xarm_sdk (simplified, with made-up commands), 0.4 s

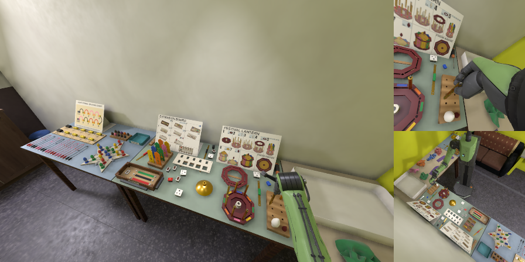R 530 -344 997, -2 2 -100, 75 -67 -2, 0, tips 15 39 123, 25 57 126, 6 50 124, -10 42 57. Base. Camera 137 9 1609, 81 8 -58, 10 -99 0
arm.set_servo_cartesian([529.9, -344.2, 996.5, -178.6, -0.1, 48.2])
arm.set_gripper_position(0)
arm.move_thumb(15.1, 39.0, 123.5)
arm.move_index(24.5, 56.8, 126.0)
arm.move_middle(5.7, 49.8, 124.1)
arm.move_ring(-10.0, 41.8, 56.6)
base.move(0.0, 0.0, 0.0)

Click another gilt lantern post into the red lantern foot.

arm.set_servo_cartesian([499.6, -264.8, 959.9, -179.9, -0.1, 67.3])
arm.move_thumb(16.3, 53.2, 118.5)
arm.move_index(21.4, 44.7, 121.3)
arm.move_middle(5.7, 47.3, 123.1)
arm.move_ring(-10.0, 42.2, 56.4)
